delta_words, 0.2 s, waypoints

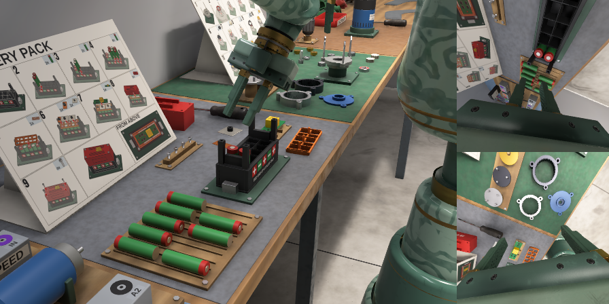R 193 264 1294, 0 100 0, 98 0 20, 110. L 17 318 835, -45 83 -33, 84 28 -46, 29. Base. Camera 467, 0 42 91, 100 0 0

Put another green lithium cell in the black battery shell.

R left 1 up 1 tipaway 0 L left 40 near 50 tipaway 30 ccw 26 tipleft 4 open 1 B500500500
